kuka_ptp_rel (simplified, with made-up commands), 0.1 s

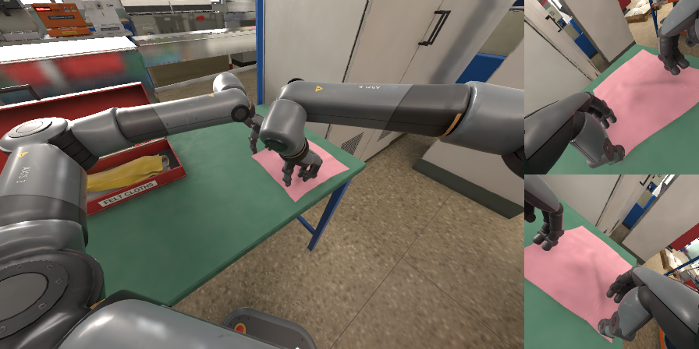R joints 102 40 -83 98 -102 98 -61, 489 10 43, -6 6 -100, 74 -67 -9, 40, tips 17 18 124, 26 75 125, 6 75 124, -13 41 66. L joints 69 69 -61 109 84 -61 15, 606 141 43, -6 6 -100, -74 67 8, 40, tips 16 -18 123, 26 -75 124, 6 -75 125, -13 -40 67. Torso joints 459. Base. Head 14 46. Camera 128 20 415, 68 17 -72, 25 -97 0

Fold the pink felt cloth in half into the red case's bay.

R: PTP_REL {A1 -0.12, A2 0.85, A3 -0.67, A4 -0.35, A5 -1.28, A6 -0.65, A7 -0.96}
R: GRIP(40.3)
L: PTP_REL {A1 0.80, A2 -2.59, A3 -0.44, A4 -2.50, A5 -0.81, A6 0.00, A7 0.06}
